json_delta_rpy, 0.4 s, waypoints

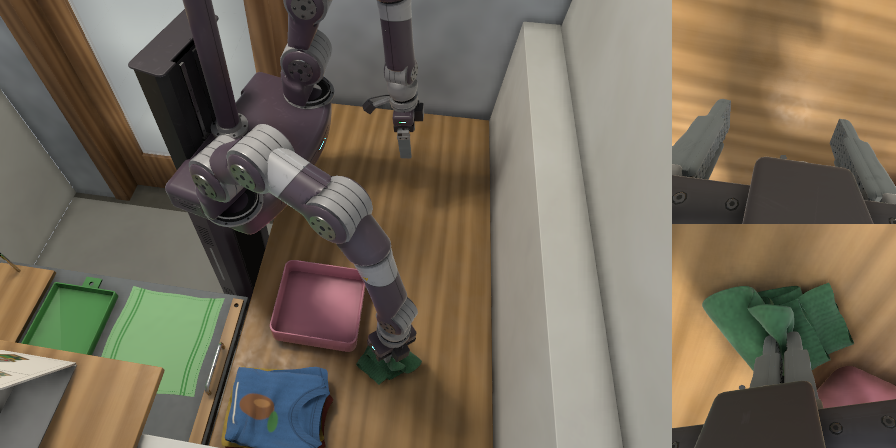R 473 -275 850, 1 0 -100, -61 -79 -1, 7. L 323 235 1004, 18 3 -98, 24 -97 1, 92. Base. Camera 525 -672 1957, -23 51 -83, 91 40 -1

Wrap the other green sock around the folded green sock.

{"right": {"position": {"x": -9.1, "y": -12.9, "z": -1.8}, "rotation": {"roll": 0.1, "pitch": 0.1, "yaw": -0.4}, "grip": 0.30}, "left": {"position": {"x": 0.0, "y": 0.1, "z": 0.0}}, "base": {"forward": -0.1, "left": 0.0, "turn_left": 0.0}}
